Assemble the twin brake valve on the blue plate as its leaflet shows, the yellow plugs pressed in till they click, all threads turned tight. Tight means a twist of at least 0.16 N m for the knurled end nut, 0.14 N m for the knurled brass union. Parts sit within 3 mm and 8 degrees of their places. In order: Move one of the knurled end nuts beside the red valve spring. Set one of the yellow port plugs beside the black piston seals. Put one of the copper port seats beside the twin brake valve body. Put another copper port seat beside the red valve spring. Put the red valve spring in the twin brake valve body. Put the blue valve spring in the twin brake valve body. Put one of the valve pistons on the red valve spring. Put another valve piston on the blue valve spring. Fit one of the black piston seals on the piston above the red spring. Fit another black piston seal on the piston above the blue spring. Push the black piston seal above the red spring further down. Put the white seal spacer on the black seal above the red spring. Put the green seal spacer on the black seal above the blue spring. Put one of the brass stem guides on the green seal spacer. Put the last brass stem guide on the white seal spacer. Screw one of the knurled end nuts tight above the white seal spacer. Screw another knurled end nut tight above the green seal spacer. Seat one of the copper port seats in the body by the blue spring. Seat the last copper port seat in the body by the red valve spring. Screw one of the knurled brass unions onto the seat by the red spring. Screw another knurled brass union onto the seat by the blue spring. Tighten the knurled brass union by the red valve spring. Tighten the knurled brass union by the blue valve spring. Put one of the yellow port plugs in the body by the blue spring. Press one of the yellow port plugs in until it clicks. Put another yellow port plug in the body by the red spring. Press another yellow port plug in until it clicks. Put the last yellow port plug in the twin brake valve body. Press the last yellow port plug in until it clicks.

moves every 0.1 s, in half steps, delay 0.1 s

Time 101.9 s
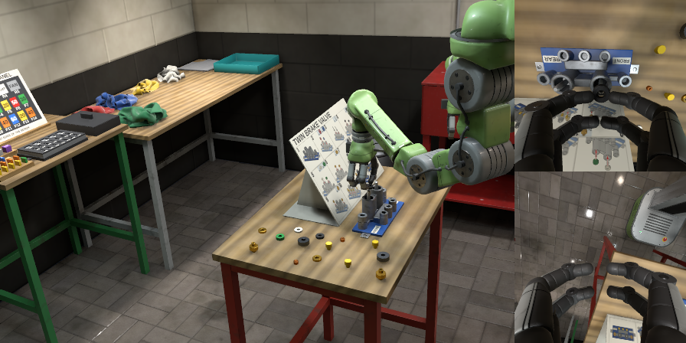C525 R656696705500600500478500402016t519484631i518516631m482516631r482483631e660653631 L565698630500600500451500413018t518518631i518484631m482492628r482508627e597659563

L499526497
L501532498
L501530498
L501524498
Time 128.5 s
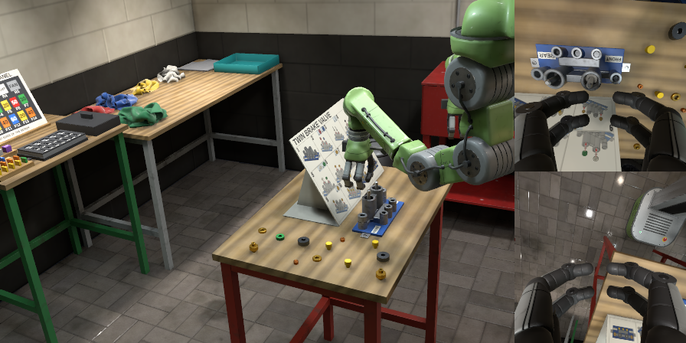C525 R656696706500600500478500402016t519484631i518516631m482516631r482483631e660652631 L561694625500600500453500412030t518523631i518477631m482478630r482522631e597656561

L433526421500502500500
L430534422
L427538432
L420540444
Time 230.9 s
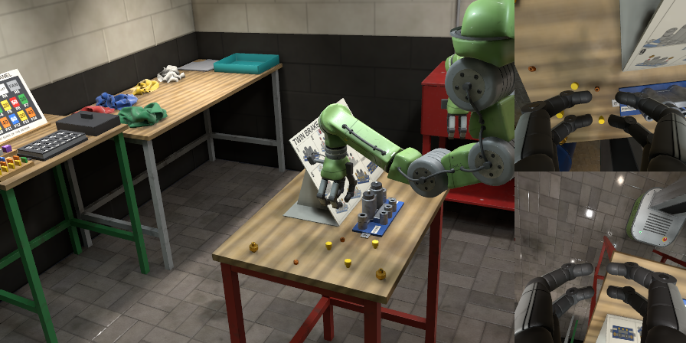C525 R656696705500600500478500402016t519484631i518516631m482516631r482483631e660653631 L542699605500600501560500580028t519526631i518482631m482482631r482519631e595654551

L457516453500488500500t500493500
L459516454500488500500t500494500
L459516454499488502500t500499499i500501499m500502499r500499499
L459516454499488502500t500498498i500505497m500506497r500495497
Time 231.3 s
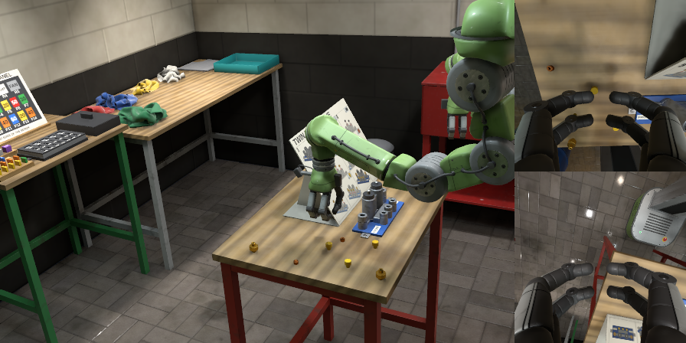C525 R656696705500600500478500402016t519484631i518516631m482516631r482483631e660653631 L533703595501600501553499585019t519518631i518484631m482483631r482516631e592655548

L459514454499488502500t500498500i500499500m500501500r500501500
L459516454500488500500t500497499i500503499m500503499r500497499
L459518454500488500500t500499501i500498502m500497502r500503502
L461524454499490502500i500498501m500497501r500502501
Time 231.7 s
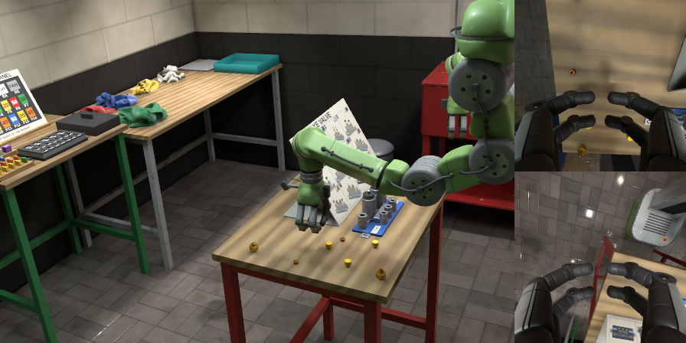C525 R656696705500600500478500402016t519484631i518516631m482516631r482483631e660653631 L524707586501600501545499590014t519516630i518486629m482487630r482514629e589656547

L464530458499490502500
L470538466500490500500m500499500
L476548472500492500500
L486548480499496502500
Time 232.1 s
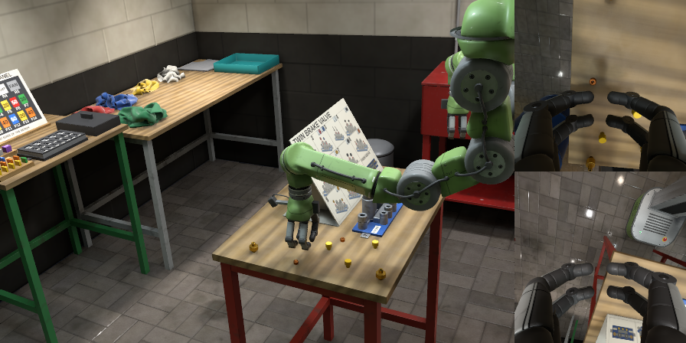C525 R656696705500600500478500402016t519484631i518516631m482516631r482483631e660653631 L516714578501600501538499593017t519516631i518484630m482484631r482516630e586658545

L493538489
L499524496
L501510498
hold
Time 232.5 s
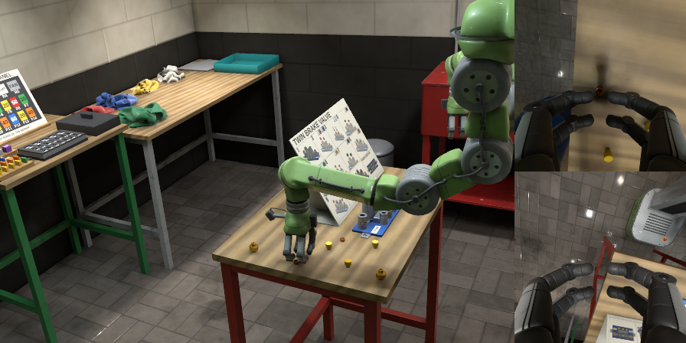C525 R656696705500600500478500402016t519484631i518516631m482516631r482483631e660653631 L514722576500600500537500593017t519516631i518484630m482484631r482516630e585661545

hold
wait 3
L503512497
L501522496500498500500t500497500i500503500m500503500r500497500
L501522496t500494500i500505500m500505500r500495500
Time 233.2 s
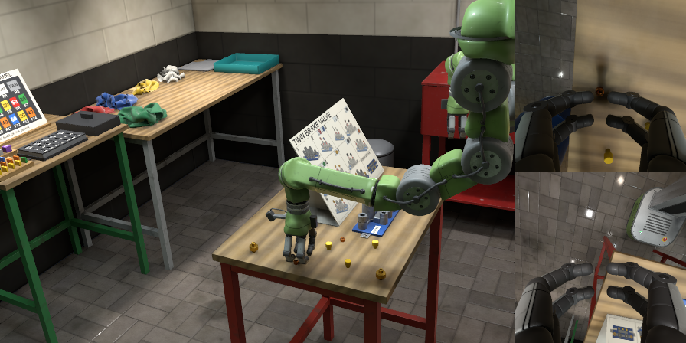C525 R656696705500600500478500402016t519484631i518516631m482516631r482483631e660653631 L514723576500600500537500593017t519516631i518484630m482484631r482516630e585661544

L501516496m500505500r500495500
Lt500496500i500505500m500505500r500495500
Lt500501500i500501500m500505500r500495500
Lm500505500r500495500
